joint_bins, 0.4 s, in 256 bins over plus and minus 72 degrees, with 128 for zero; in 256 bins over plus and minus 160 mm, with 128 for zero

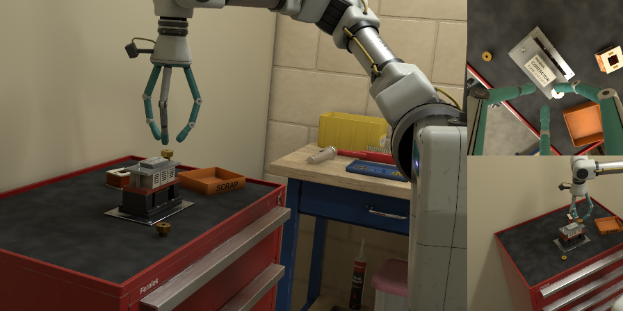R joints 145 45 -122 105 124 -89 131, 547 -249 152, 0 0 -100, 15 -99 0, 35, tips 0 -24 200, 21 12 199, -21 12 200. Torso joints 295. Base. Camera 154 866 392, 22 -95 -22, -97 -24 7

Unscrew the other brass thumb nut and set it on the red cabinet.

125 130 125 131 124 133 150 51 128 128 128 128 128 128 128 128 128 128 128 128 128
